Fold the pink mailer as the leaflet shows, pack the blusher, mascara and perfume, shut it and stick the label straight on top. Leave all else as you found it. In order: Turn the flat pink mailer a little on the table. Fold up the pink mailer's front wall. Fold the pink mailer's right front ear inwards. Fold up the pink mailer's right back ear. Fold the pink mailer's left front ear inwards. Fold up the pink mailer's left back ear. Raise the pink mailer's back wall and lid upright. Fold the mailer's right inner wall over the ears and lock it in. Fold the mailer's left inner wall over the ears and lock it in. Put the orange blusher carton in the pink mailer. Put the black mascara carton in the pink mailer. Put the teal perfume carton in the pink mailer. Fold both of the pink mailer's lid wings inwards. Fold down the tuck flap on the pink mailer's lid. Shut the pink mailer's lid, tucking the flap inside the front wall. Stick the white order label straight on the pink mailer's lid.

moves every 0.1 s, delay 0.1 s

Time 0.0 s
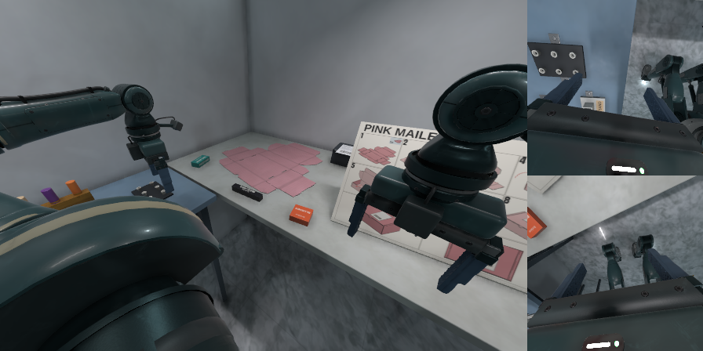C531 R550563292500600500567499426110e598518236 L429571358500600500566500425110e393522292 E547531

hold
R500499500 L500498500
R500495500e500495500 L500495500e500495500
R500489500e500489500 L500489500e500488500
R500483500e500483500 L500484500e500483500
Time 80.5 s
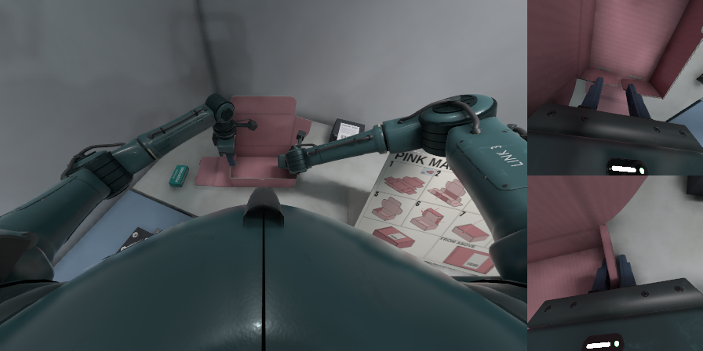C555 R529640361509579561600493494016e583552311 L474628357501600504499504400042e419575304 E500556

hold
L501503503
hold
hold
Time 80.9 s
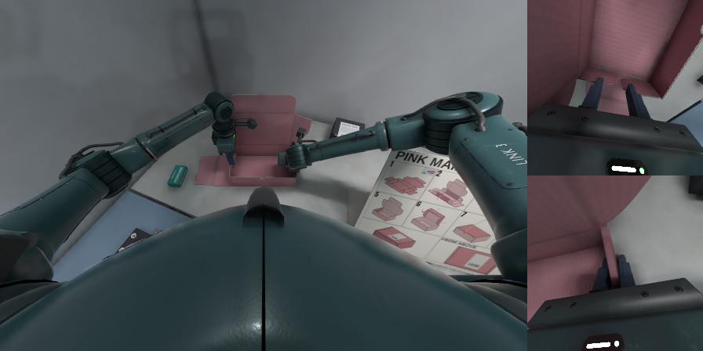C555 R528639360508581558600494495014e583551310 L473627356501600504499504400041e418575302 E500556

R502505500
R500500500500500500500
hold
hold
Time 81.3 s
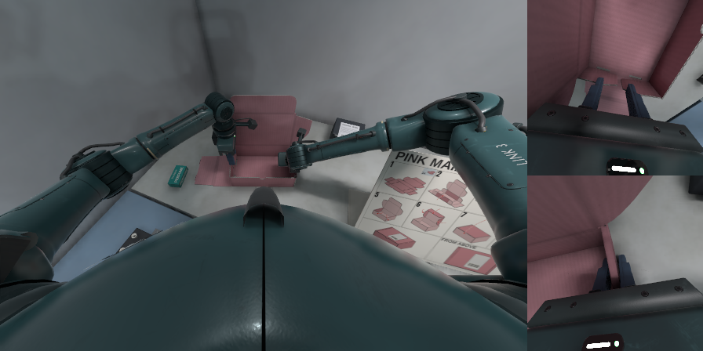C555 R528639360507581558600494495014e583551310 L473627356501600504499504400041e418575302 E500556

hold
R500501501501500499509
L499505500
L499507499
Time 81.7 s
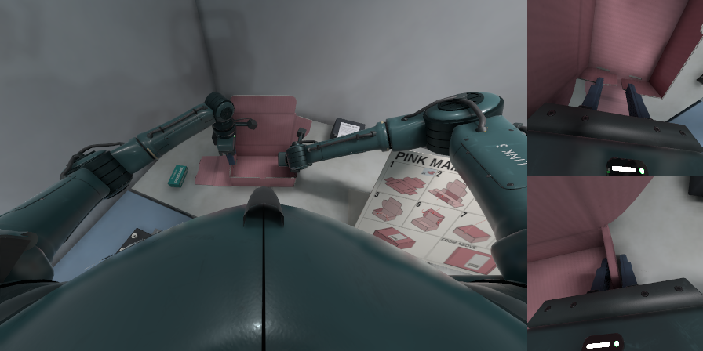C555 R528639360508581559600494495023e583551310 L473627356501600504499504400041e418575302 E500556

L499509499
R500503501 L500512498
R501507501502501500500
R503511501504501499500
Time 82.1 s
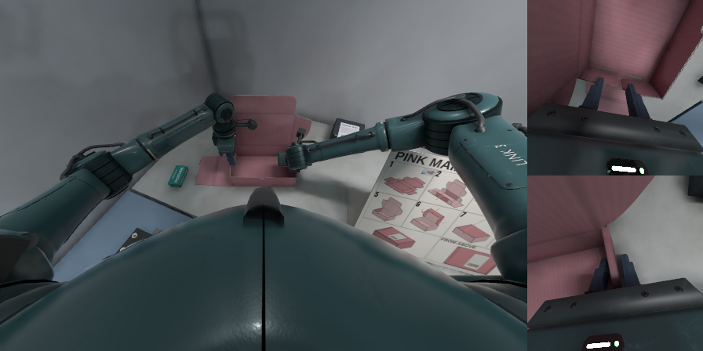C555 R528639361508580559600494495023e583551310 L474628357501600505500505400040e418575302 E500556

R504514501504500499500
R506518501503500499500 L500512498
R507520501504500499500
R508522501504500499500
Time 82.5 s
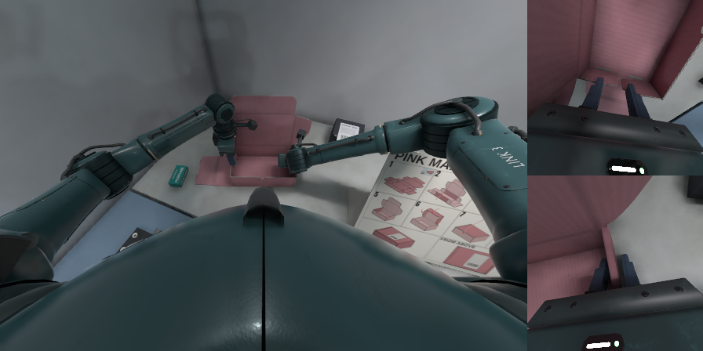C555 R529639362508578562600494495023e583553311 L474628357501600506500506400040e418575303 E500556

R510525502504500499500
R510526502505500499500
R511526502
hold
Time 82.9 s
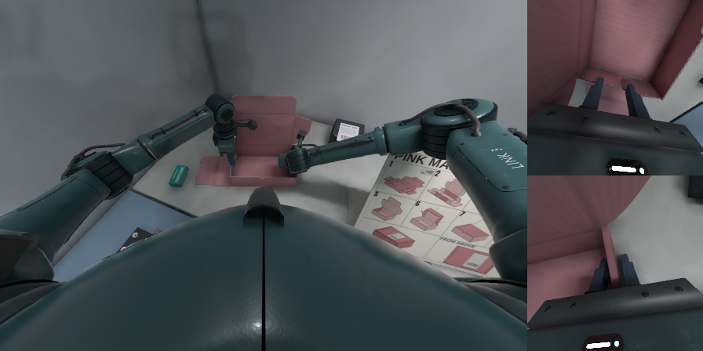C555 R529640362507578562600495495023e584553311 L474628358501600506500506400040e419575303 E500556

hold
hold
R511526502506500498500
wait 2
R509523502505500498500
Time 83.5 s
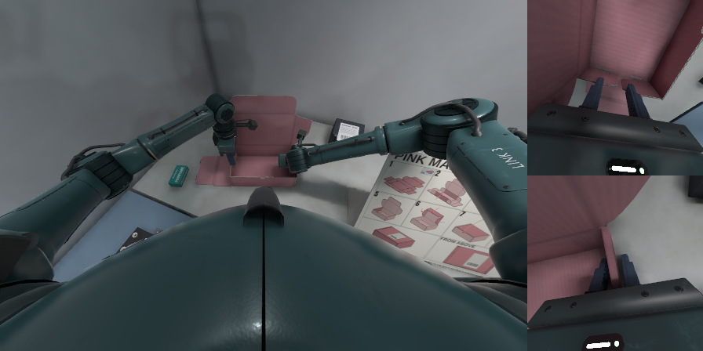C555 R529640362507578562600494495024e584553311 L474628358501600506500506400040e419575303 E500556

R507519501
R505516501504500499500e497509499
R503512501504500499497
R503511501504500498500 L500512498498500500503
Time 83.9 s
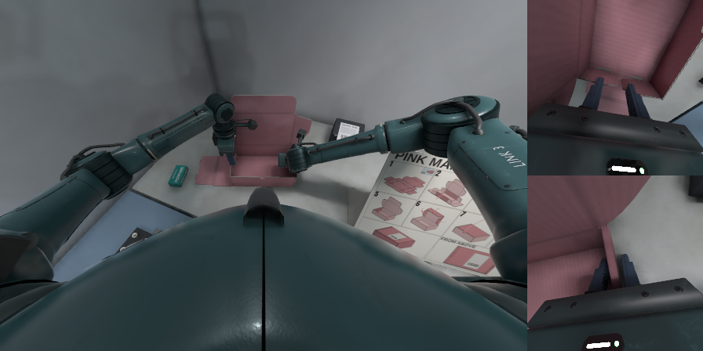C555 R529639362507579561600494495024e583552310 L474627357501600506500506400040e418575303 E500556

R502510501504500498494 L500512498498500500503
R503510501504501498500
R503510501504502498496 L500512498
hold
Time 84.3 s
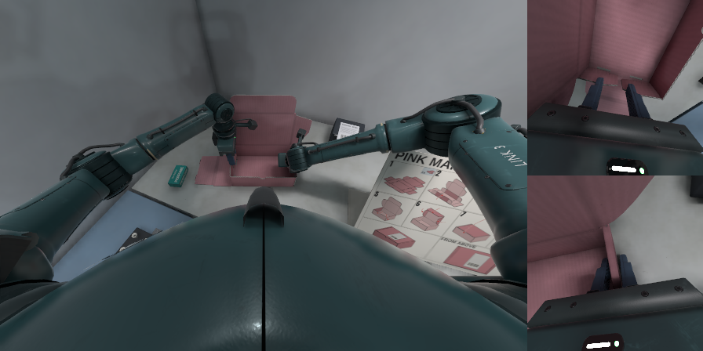C555 R528639361506579561600495496016e583552310 L474627357501600506500506400041e418575303 E500556

R503510501503501498496
hold
R503511501503501498495
hold
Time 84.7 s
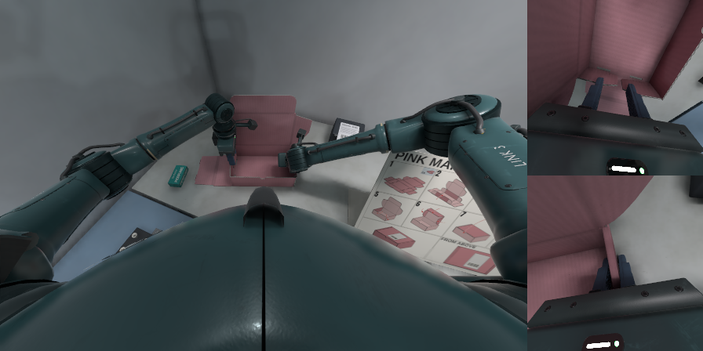C555 R528639361507579561600495496014e583552310 L474627357501600506500506400041e418575303 E500556

R503511501503501498495
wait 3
R502511501503500498496
hold
hold
R503513501504500498500
R504515501
